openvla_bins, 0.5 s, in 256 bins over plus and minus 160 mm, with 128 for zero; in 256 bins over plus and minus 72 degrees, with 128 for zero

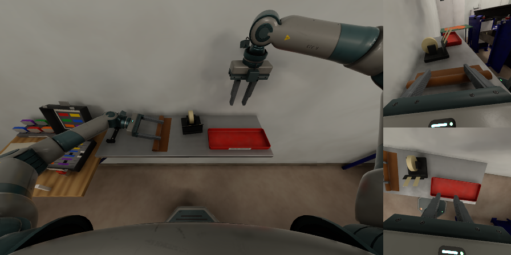R 201 -112 554, 0 62 78, 100 0 0, 42. L -183 13 745, 94 21 27, 0 79 -62, 106. Base. Head 0 52. Camera 1509, 0 -62 -79

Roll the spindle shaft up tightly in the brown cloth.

128 128 128 128 128 128 84 169 133 134 128 127 128 211 128 128 128 128 128
